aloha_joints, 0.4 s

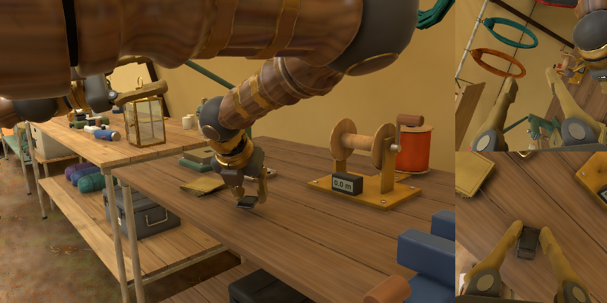R joints 91 55 67 97 49 52 -103, 584 -355 42, 56 -14 -82, -25 -97 0, 32. L joints 63 8 112 82 134 6 -129, 543 -195 290, 32 -93 19, -49 -33 -81, 54. Torso joints 375. Camera -98 -425 303, 96 16 -25, 15 -99 -6
[1.104, 0.138, 1.962, 1.436, 2.342, 0.100, -2.244, 0.54, 1.586, 0.965, 1.165, 1.696, 0.860, 0.909, -1.806, 0.32, 0.375]

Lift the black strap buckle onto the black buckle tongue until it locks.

[1.110, 0.139, 1.959, 1.437, 2.344, 0.097, -2.239, 0.54, 1.529, 0.949, 1.174, 1.669, 0.802, 0.890, -1.776, 0.00, 0.373]
